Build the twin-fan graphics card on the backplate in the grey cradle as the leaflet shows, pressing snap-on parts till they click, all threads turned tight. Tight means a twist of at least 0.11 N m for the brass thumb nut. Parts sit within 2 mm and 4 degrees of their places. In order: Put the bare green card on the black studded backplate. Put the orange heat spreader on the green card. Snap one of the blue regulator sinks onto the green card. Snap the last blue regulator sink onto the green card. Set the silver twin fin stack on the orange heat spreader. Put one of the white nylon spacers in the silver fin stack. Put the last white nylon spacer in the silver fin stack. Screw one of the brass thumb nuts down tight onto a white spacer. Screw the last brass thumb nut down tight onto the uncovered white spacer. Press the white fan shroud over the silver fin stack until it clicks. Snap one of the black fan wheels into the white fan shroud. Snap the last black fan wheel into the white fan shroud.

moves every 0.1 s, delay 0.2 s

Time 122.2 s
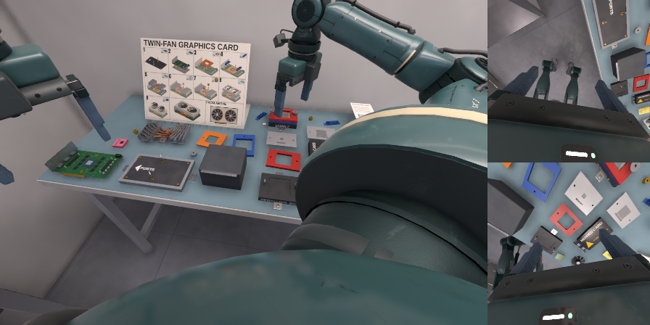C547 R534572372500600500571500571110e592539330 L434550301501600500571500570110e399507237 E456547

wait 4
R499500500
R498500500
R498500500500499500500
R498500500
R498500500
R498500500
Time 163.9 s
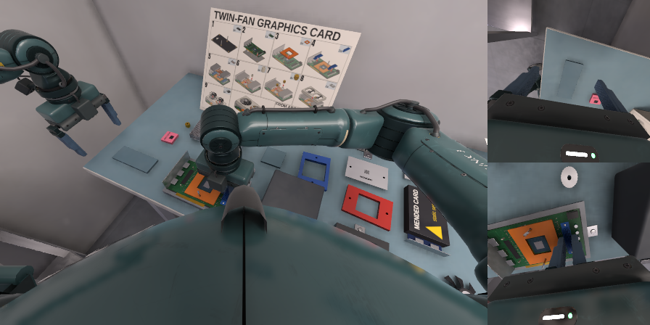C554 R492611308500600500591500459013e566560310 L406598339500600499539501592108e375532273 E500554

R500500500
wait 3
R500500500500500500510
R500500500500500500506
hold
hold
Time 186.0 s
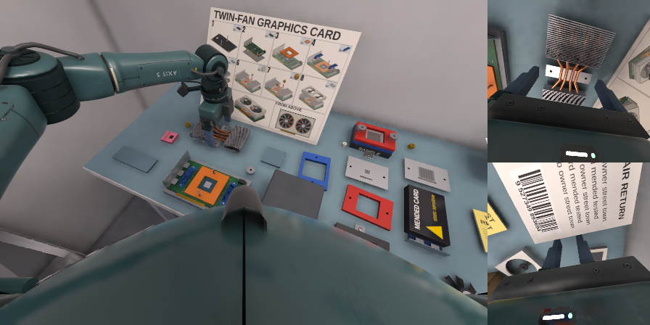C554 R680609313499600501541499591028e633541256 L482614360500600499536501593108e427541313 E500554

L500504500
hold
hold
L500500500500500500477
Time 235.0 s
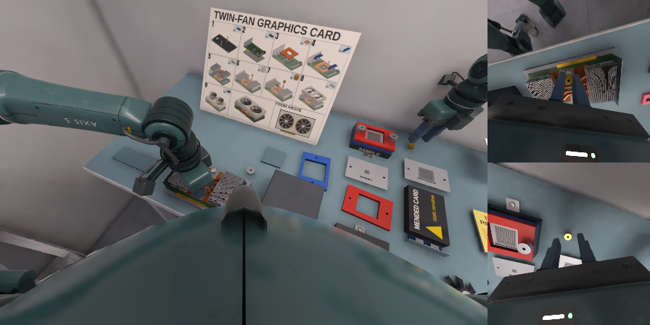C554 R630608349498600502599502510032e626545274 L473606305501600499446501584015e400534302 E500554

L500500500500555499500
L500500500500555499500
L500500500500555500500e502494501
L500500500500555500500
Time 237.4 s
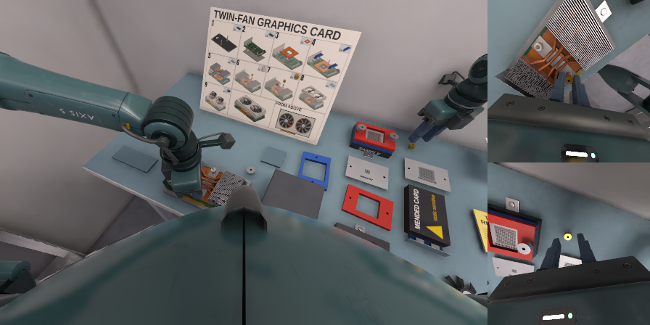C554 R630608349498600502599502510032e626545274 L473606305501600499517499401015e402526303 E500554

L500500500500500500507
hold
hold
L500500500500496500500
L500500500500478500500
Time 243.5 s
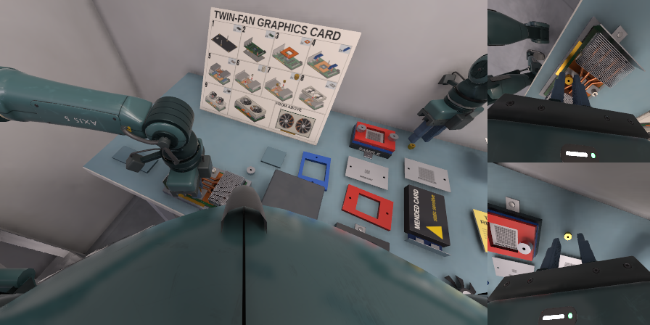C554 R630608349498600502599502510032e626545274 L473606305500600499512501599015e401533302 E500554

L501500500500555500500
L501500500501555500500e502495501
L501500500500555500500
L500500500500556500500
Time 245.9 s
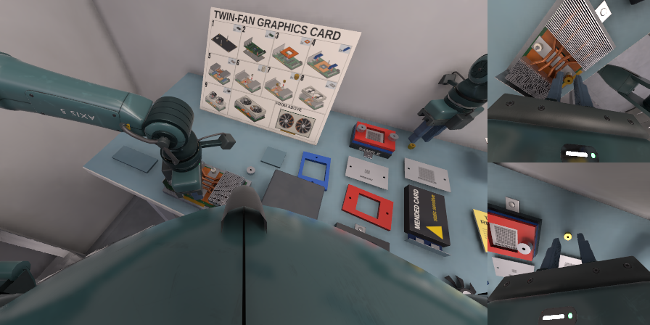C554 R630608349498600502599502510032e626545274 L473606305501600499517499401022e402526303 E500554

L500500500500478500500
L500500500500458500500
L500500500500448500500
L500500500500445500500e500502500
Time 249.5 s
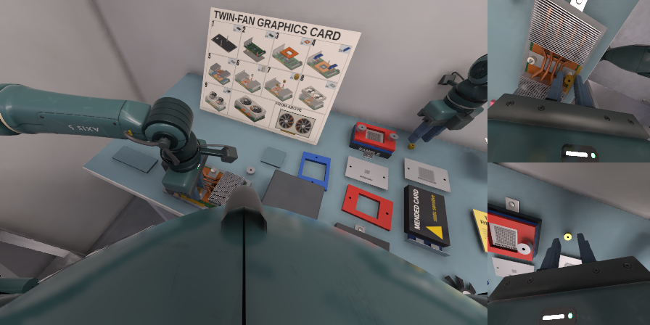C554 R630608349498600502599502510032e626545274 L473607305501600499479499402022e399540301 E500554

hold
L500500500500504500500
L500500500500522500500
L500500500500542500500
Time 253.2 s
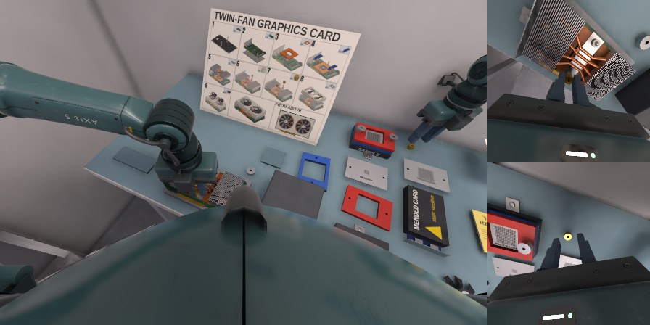C554 R630609349498600502599502510032e626546274 L473607305500600499600499491015e402530302 E500554

L500500500500506500500
hold
hold
L500500500500516499500
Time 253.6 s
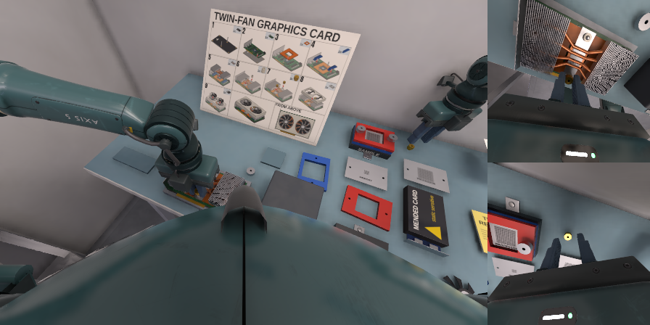C554 R630609349498600502599502510032e626546274 L473608305500600499597499474015e402530303 E500554

L500500500500533499500
L500500500500539500500
L500500500500534500500
L500500500500524500500
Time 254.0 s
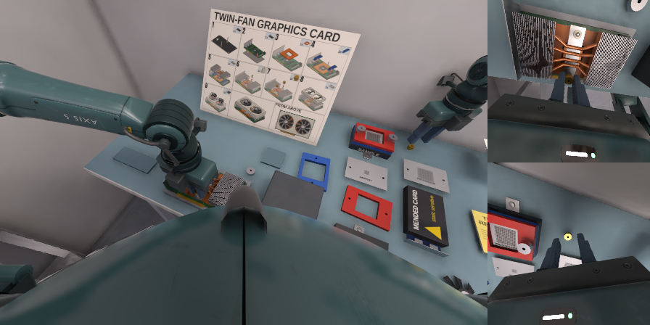C554 R630609349498600502599502510032e626546274 L473608305501600498585498448015e401530302 E500554

L500500500500514500500
L500500500500507500500
hold
hold
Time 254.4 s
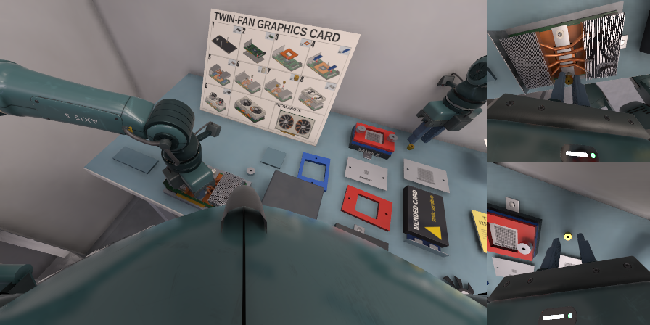C554 R630609349498600502599502510032e626546274 L473608305500600498566499425015e402529303 E500554

L500500500500514500500e500497500
L500500500500529499500
L500500500500534500500
L500500500500531500500
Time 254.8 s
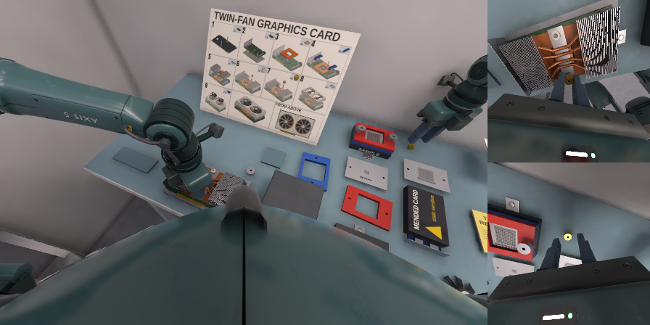C554 R630609349498600502599502510032e626545274 L473607305501600498555498417015e402528303 E500554

L500500500500522500500e503496501
L500500500500513500500
L500500500500506500500
hold
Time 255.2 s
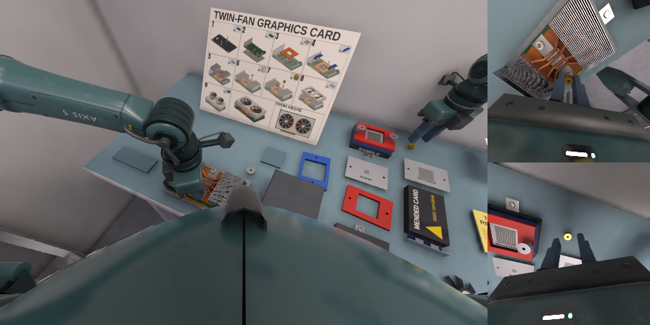C554 R630608349498600502599502510032e626545274 L473607305500600498521498402015e402527303 E500554

hold
L500500500500500500510
L500500500500500500507
hold
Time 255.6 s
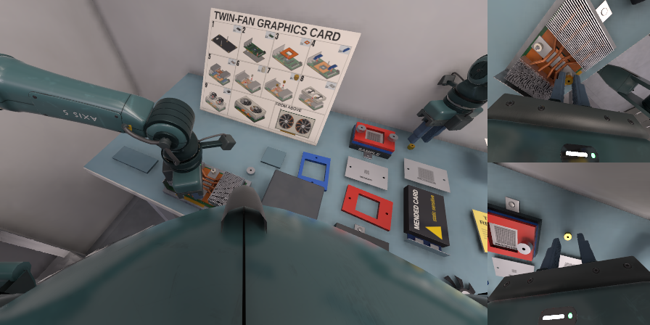C554 R630609349498600502599502510032e626545274 L473607305500600498518498402015e403527303 E500554

hold
L500500500500496500500
L500500500500478500500
L500500500500458500500
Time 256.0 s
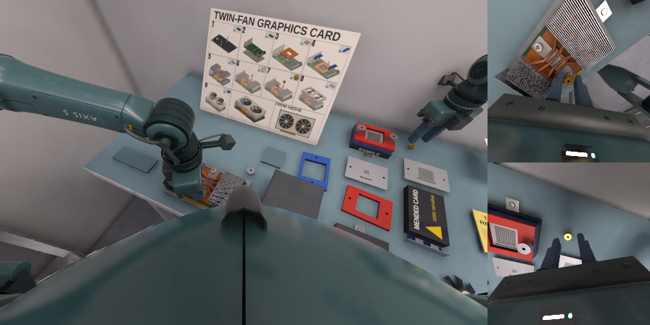C554 R630609349498600502599502510032e626545274 L473607305500600498518498402022e403527303 E500554

L500500500500447500500
L500500500500444500500e497503499
L500500500500444500500
L500500500500444500500
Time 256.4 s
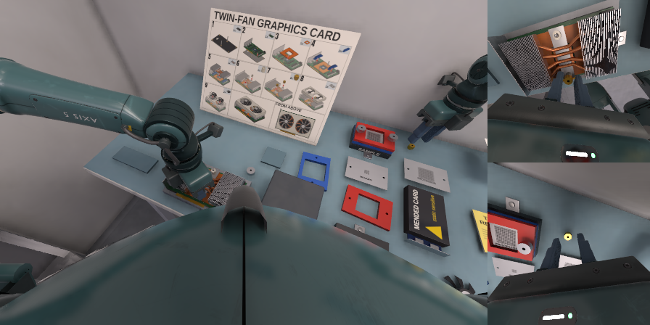C554 R630609349498600502599502510032e626545274 L473607305501600499570499428022e402528303 E500554

L500500500500444500500e500501500
L500500500500448500500
L500500500500466500500
L500501500500486500500
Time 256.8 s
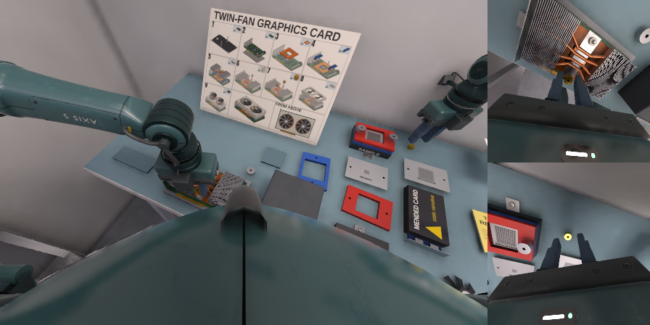C554 R630609349498600502599502510032e626546274 L473607305501600499600499499022e402530302 E500554

hold
L500500500500500500487
hold
hold
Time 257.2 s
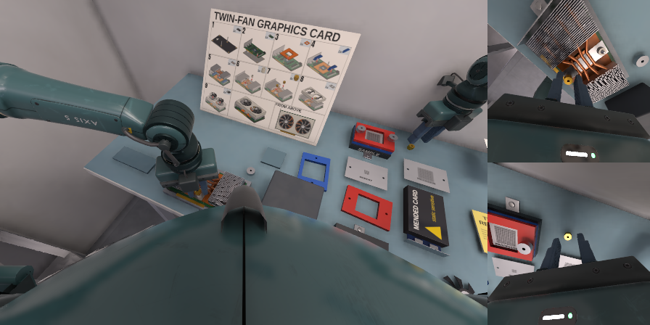C554 R630609349498600502599502510032e626545274 L473608305501600499598500520022e401530302 E500554

hold
L500500500500504500500
L500500500500522500500
L500500500500543500500
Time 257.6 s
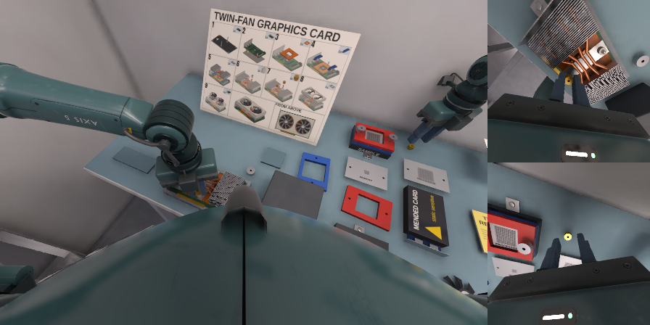C554 R630609349498600502599502510032e626545274 L473608305501600499598500520015e401530302 E500554

L500500500500554500500
L500500500500489500500
hold
hold
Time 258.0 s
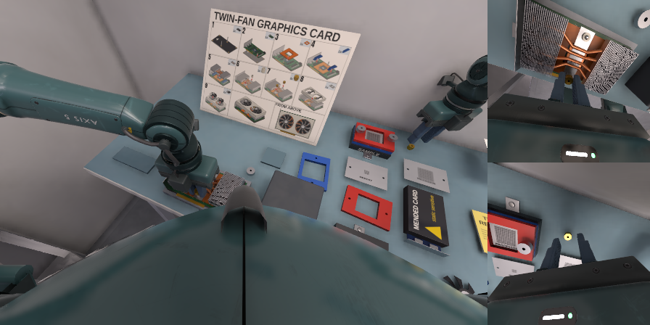C554 R630609349498600502599502510032e626545274 L473608305501600499595499468015e402530302 E500554

hold
hold
L500500500500515500500e500497500
L500500500500530500500
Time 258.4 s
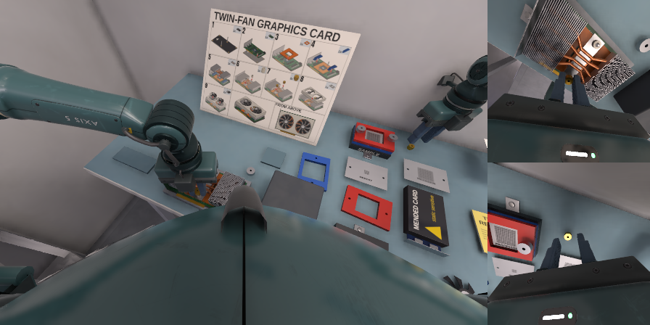C554 R630609349498600502599502510032e626545274 L473608305501600499600499500015e401531302 E500554

L500500500500536500500
L500500500500532500500
L500500500500522500500e501494501
L500500500500513500500
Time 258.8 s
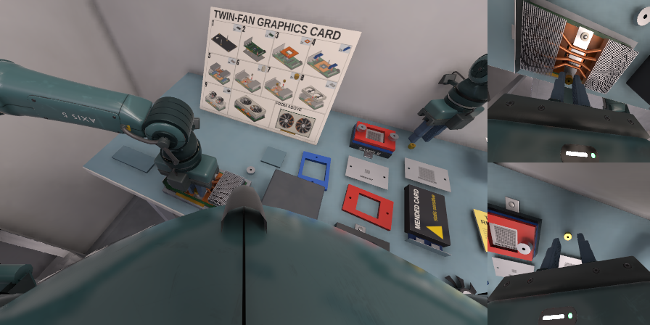C554 R630608349498600502599502510032e626545274 L473607305501600499593499463015e401529302 E500554

hold
hold
L500500500500501500500
hold
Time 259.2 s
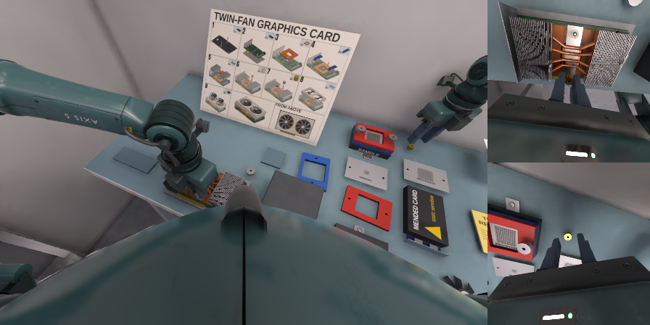C554 R630609349498600502599502510032e626545274 L473608305500600499586499449015e402529303 E500554

hold
L500500500500500500510
hold
hold
hold
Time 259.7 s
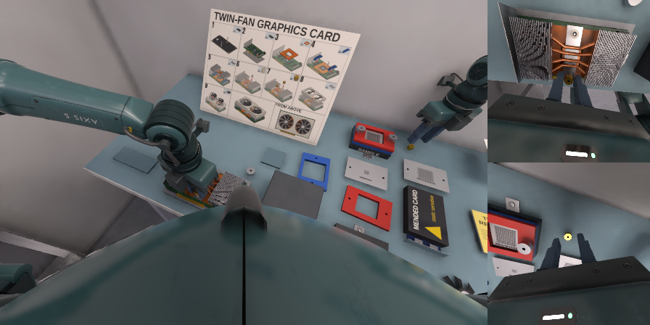C554 R630609349498600502599502510032e626546274 L473608305500600499586499449024e402529303 E500554

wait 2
R499504499
R499508499499500499500
R499514499498500499500
R499516499
R499514499
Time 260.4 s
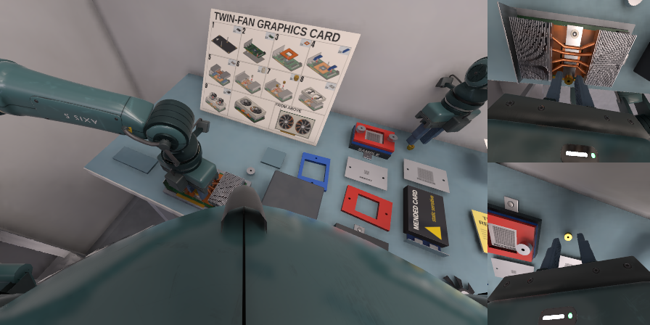C554 R629611349498600501600502510032e626546274 L473608305500600499586499448025e402529303 E500554

R500509500
R500505500
hold
hold
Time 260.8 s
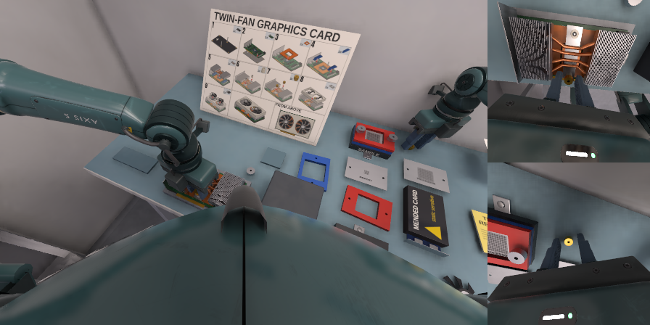C554 R629616348499600500600501510032e625548275 L473608305500600499586499448025e402529303 E500554

R500500500500500500477
hold
hold
hold
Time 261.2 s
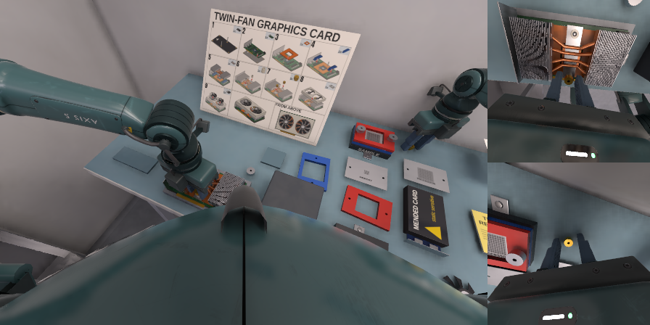C554 R629617348499600500600501510028e625548275 L473608305500600499586499448025e402529303 E500554

hold
hold
R499500500500500500494
R499500500500500500504
R500500500
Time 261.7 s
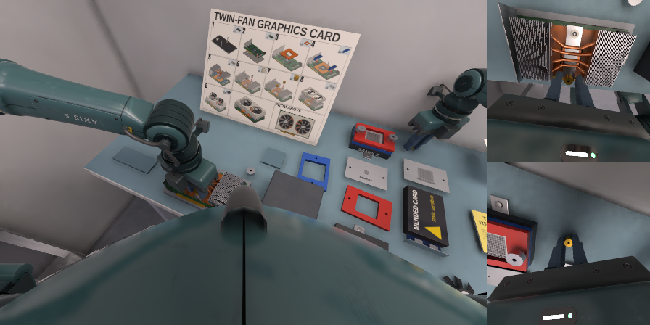C554 R629617348499600500600501510015e625548275 L473608305500600499586499448025e402529303 E500554

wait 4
R500494500 L500494500
R500486500 L499487499
R497474500500499500500 L496475499
R492467499500496500500 L491466498
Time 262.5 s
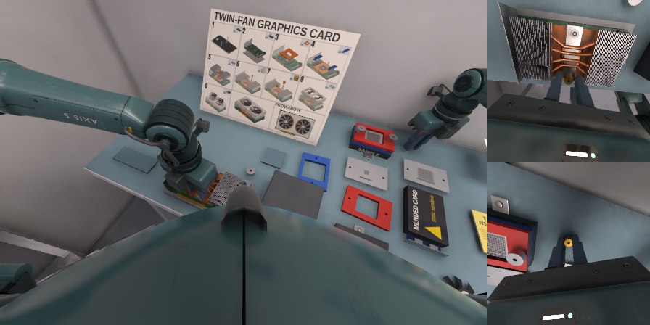C554 R629616348499600500600501510015e625548275 L473607305500600499586499448025e402528302 E500554

R480465496500489499500 L480458497
R467470493499483500500 L470456495500499500540
R452480491499476500500 L462454494500498500540
R443490490500471500500 L458455494500498500540
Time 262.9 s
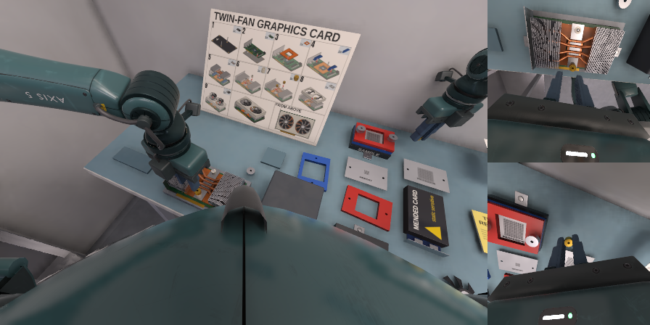C554 R625604348499600500599501517015e626544273 L469594304501600499586499448025e396522297 E500554

R437496489500468500500e498497505 L456455494500499501540
R435499488499468500500 L455455493499499501540
R435500488499468500500 L455457493499499501540e474500454
R435501488499467501500 L454460493500498501540e479503456
